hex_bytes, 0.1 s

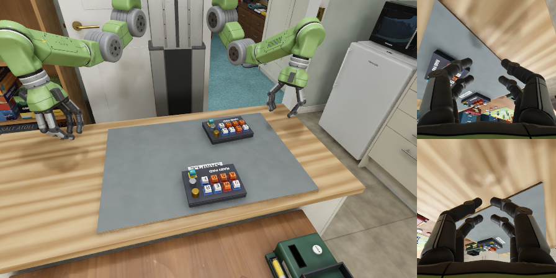R -383 434 547, 24 97 -6, 27 -1 96, 14, tips 18 -15 146, 18 15 147, -18 15 146, -18 -15 146. L 280 436 721, -15 96 -22, 85 2 -53, 51, tips 18 34 147, 18 -33 147, -18 -33 147, -18 33 147. Base. Camera 546, 3 63 78, 100 -4 0

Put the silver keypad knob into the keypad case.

800800800800800800E4B8008008008008008008008008008008008008878867DC81E81089699D800800800800800800800800800800800800800800800
